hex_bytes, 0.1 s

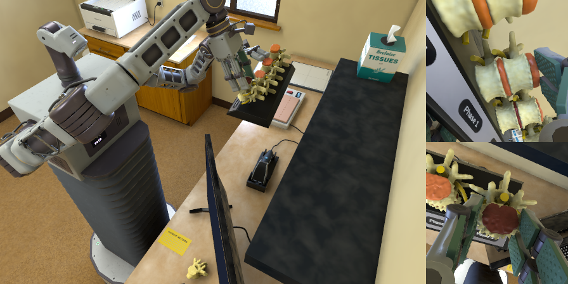R 81 466 682, 43 88 -18, -40 1 -92, 42. L 159 530 833, 73 2 -68, 2 -100 -1, 87. Camera 1957, -1 73 68, 100 1 0

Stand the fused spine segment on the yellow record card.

8058007F7800800800A9780080080080080080040F
